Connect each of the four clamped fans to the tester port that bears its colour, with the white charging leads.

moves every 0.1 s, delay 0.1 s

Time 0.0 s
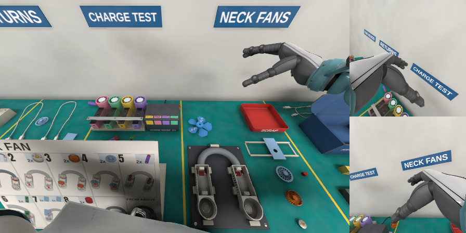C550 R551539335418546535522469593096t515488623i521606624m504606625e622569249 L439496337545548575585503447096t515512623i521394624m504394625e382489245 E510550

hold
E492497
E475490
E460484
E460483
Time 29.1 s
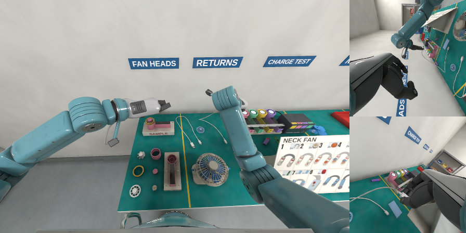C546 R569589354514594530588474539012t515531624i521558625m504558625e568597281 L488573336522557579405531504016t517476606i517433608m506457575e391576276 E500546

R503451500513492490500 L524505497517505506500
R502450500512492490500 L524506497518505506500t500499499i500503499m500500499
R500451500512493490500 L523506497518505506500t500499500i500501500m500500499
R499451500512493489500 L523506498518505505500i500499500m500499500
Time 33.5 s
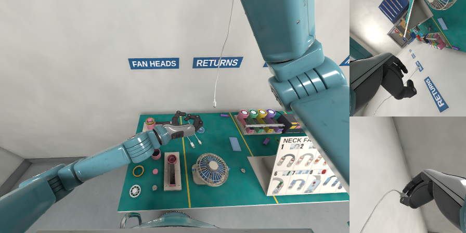C546 R534448349545482587492402484012t514531624i520558625m504558625e567532310 L514577335531499595405500531013t517473606i517433608m506457575e410593275 E500546

R499500500
R499500500
hold
hold
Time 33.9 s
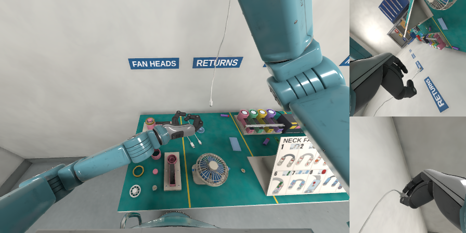C546 R534448349545482587492402484012t514531624i520558625m504558625e567532310 L514577335531499595405500531013t517473606i517433608m506457575e410593275 E500546

hold
hold
hold
hold
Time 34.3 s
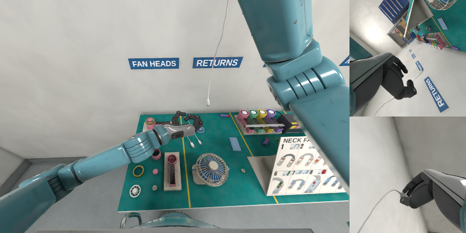C546 R534448349545482587492402484012t514531624i520558625m504558625e567532310 L514577335531499595405500531013t517473606i517433608m506457575e410593275 E500546

hold
hold
hold
hold
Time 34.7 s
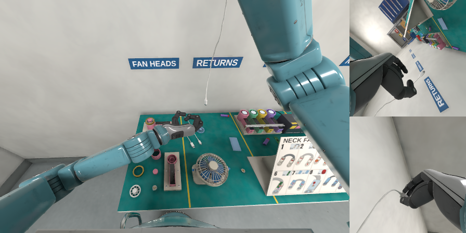C546 R534448349545482587492402484012t514531624i520558625m504558625e567532310 L514577335531499595405500531013t517473606i517433608m506457575e410593275 E500546

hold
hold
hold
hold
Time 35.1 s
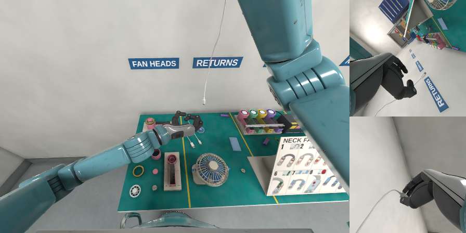C546 R534448349545482587492402484012t514531624i520558625m504558625e567532310 L514577335531499595405500531013t517473606i517433608m506457575e410593275 E500546

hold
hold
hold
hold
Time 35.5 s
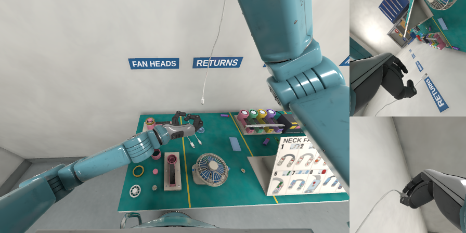C546 R534448349545482587492402484012t514531624i520558625m504558625e567532310 L514577335531499595405500531013t517473606i517433608m506457575e410593275 E500546

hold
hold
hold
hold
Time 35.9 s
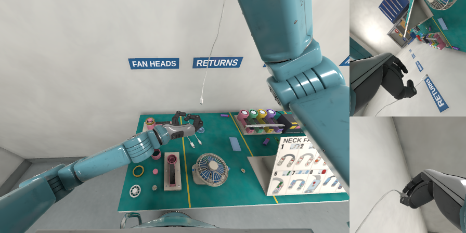C546 R534448349545482587492402484012t514531624i520558625m504558625e567532310 L514577335531499595405500531013t517473606i517433608m506457575e410593275 E500546

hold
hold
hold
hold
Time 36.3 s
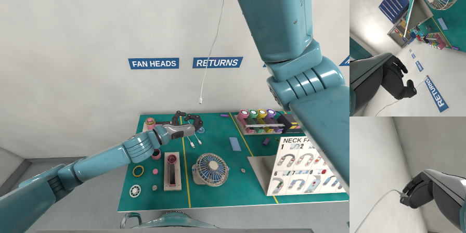C546 R534448349545482587492402484012t514531624i520558625m504558625e567532310 L514577335531499595405500531013t517473606i517433608m506457575e410593275 E500546

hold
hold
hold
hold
